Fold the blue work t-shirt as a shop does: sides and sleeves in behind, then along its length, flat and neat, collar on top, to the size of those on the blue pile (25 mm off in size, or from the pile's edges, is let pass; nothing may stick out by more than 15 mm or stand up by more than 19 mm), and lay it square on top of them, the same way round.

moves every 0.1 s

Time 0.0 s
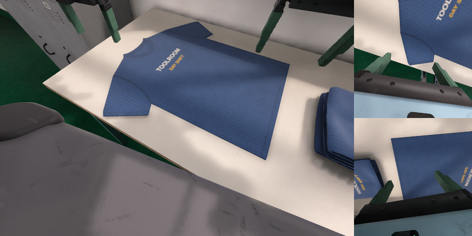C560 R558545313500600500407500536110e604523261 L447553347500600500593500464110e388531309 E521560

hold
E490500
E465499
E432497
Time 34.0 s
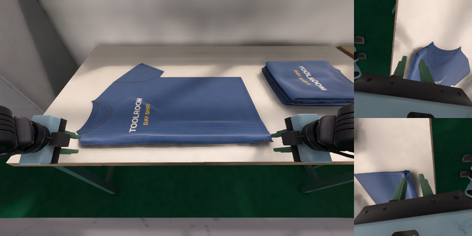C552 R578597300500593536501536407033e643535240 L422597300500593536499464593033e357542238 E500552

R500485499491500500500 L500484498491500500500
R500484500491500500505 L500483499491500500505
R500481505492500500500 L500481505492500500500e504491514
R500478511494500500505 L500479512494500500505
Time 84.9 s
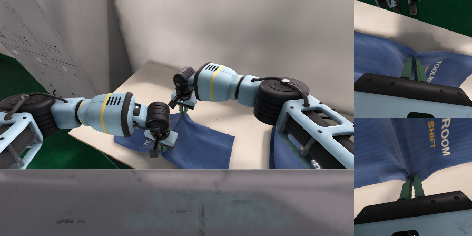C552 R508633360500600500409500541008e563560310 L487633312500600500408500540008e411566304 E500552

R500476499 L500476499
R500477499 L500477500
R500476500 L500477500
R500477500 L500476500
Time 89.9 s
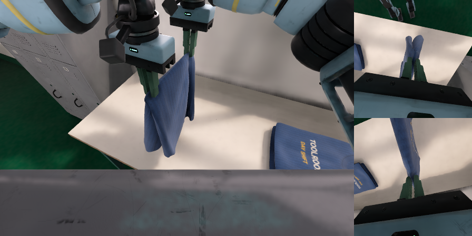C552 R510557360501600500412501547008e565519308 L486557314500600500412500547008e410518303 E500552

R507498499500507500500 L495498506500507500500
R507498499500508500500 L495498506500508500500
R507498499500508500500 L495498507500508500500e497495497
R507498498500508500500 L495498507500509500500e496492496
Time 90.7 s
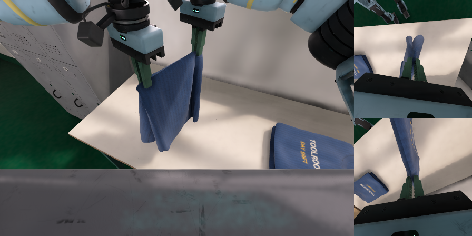C552 R516555359500600500426500567008e571518308 L481555320500600500426500567008e407517301 E500552

R507497496500510500500 L494497510500510500500
R507497496500511500500 L495497510500511500500
R508497496500511500500 L496497511500511500500e499496498
R508497496500511500500 L496497512500511500500e499491496
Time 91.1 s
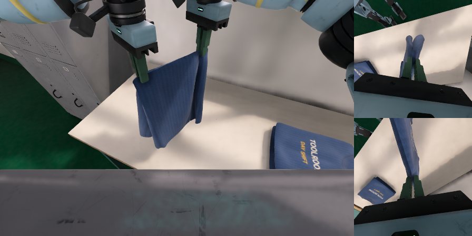C552 R519554357501600500437500578008e576518307 L479554324500600500438500578008e407517301 E500552

R507497496500511500500 L496496512501511500500e499493497
R507497495499511500500 L496497512501512500500
R507497495499512500500 L496497513500512500500
R506496495500512500500 L496497513500512500500
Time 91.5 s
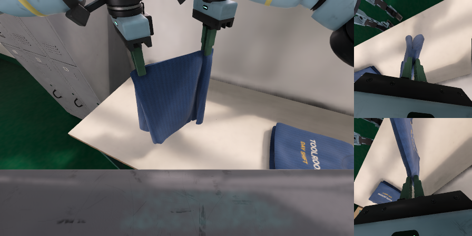C552 R523553355501600499451501587008e579517306 L477553330500600500452500588008e407516301 E500552

R506497494500512500500 L497497514500512500500
R506497493500512500500 L498497514500512500500e504496500
R506497493500512500500 L498497514500512500500e504491498
R504497493500512500500 L498496515501512499500e504494499
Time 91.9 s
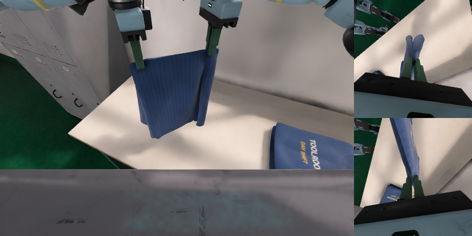C552 R525551352500600500468500595007e583516304 L476552336500600500468500595008e409514301 E500552

R504497493500513500500 L499497515501513498500e503500501
R504496494500513500500 L499497515501513497500
R503497493500513500500 L500497516502512497500
R503496493500513500500e506493496 L500496516503512497500
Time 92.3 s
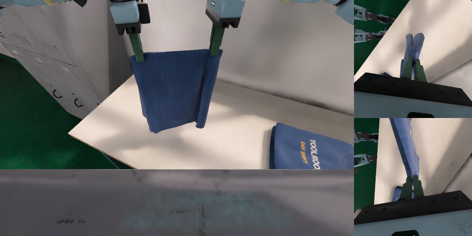C552 R527550349501600500489500599007e586515303 L475550343504600501489499599008e410515302 E500552

R502496493500512500500 L501497516503513497500
R502497493500512500500 L502497516503513496500
R501497492500513501500 L502496516503513496500
R500497493499513501500 L502497515503513497500
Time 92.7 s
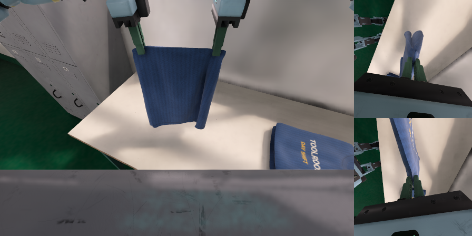C552 R528549346500600500508500600007e589512302 L476549350510599504508495600008e412516303 E500552

R500496493499513500500 L504497515503512497500
R500496493500513500500 L504497516503512497500
R499497493500512500500 L504497516503512497500
R498497493500512500500 L505497515504512497500
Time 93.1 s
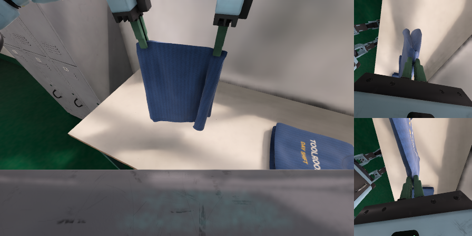C552 R528547343500600500527500596007e590511301 L478547357515599506526491596008e415518304 E500552

R498497493500512500500 L505497514504512497500
R497498494500512500500 L505497514504512497500
R497499494500512500500 L506499514504512497500
R497500494500512500500 L506500514504512497500
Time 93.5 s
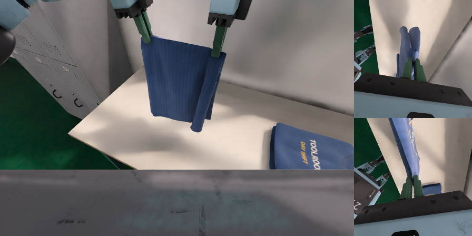C552 R527546340500600500542500591007e590510300 L480546362519598508541485590008e418519305 E500552

R496500495500512500500 L507500513504511498500
R496500495500512500500 L507499513504511498500
R495499495500511500500 L507499513505511497500
R495500496500511500500 L507500512505511497500
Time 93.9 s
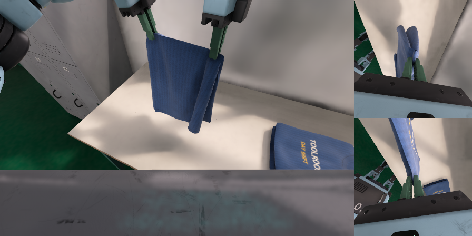C552 R525546338500600500559500581007e590509299 L483546369525596510556477579007e423520307 E500552

R495500496500511500500 L507500511504510498500
R495500496500511500500 L508500511504510498500
R495500497500510500500 L508500510505510498500
R495500497499510500500 L508500509505509499500
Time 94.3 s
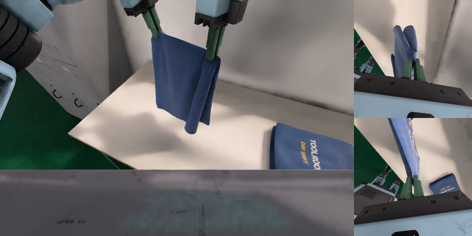C552 R523546336500600500570500571007e588508299 L486546373529595511566471569007e427520308 E500552

R495499497500510500500 L508500509504509499500
R495499498500509500500 L508499509504509498500
R495500498500509500500e496494498 L508500508504508498500
R494500498500509500500 L507500508504508498500
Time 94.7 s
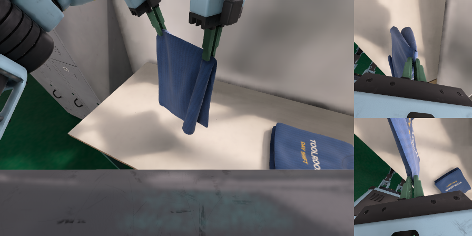C552 R521546335500600500579500561007e587506299 L489546377533594513574466558007e432521308 E500552

R494499498500508500500 L507500507504508499500
R495500499500508500500 L507500507504507499500
R496500500500508501500 L507500506504507499500
R496500500500507501500 L506499505504507499500
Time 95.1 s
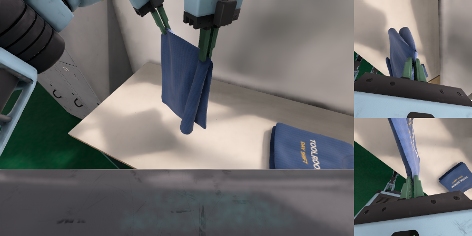C552 R518546335500600500587500549007e585505299 L493547380536592515580461546007e436521309 E500552

R495500499500507500500 L506500505504506499500
R495500499500506500500 L506500505503505499500
R496500500500505500500 L505500504503505499500
R498500500500503500500 L504499502
